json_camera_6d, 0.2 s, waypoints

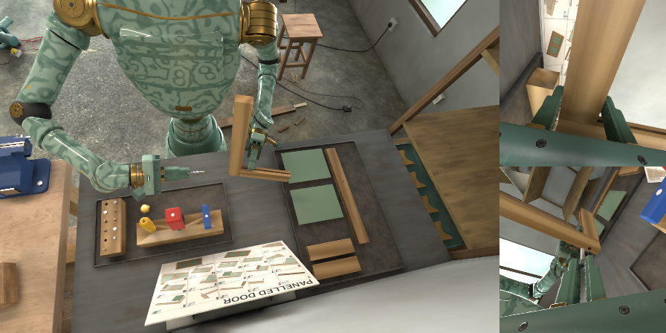R -198 20 804, 93 -4 37, -10 92 37, 8. L 2 12 906, -21 88 -42, 10 -41 -91, 49. Base. Camera 961, 11 -42 -90
{"right": {"position": [-0.198, 0.020, 0.804], "rotation": [0.353, 0.386, -0.852, -0.103, 0.921, 0.375], "gripper": 0.008}, "left": {"position": [0.002, 0.012, 0.906], "rotation": [0.973, 0.232, 0.006, 0.103, -0.409, -0.907], "gripper": 0.049}, "base": [0.000, 0.000, 0.000]}

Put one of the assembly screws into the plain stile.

{"right": {"position": [-0.170, 0.007, 0.847], "rotation": [0.126, 0.576, -0.807, -0.116, 0.817, 0.565], "gripper": 0.000}, "left": {"position": [0.002, 0.012, 0.906], "rotation": [0.973, 0.233, 0.007, 0.105, -0.411, -0.905], "gripper": 0.040}, "base": [0.000, 0.000, 0.000]}
